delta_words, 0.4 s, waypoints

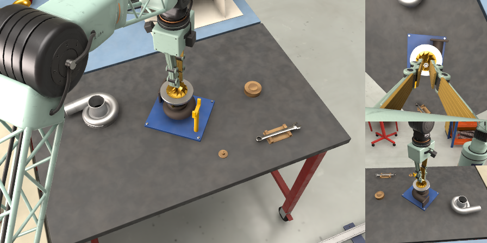R -36 929 817, 0 100 0, 38 0 93, 20. Base. Camera 1123, -1 82 57, 100 2 0

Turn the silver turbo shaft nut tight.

R right 0 ccw 38 B500500500
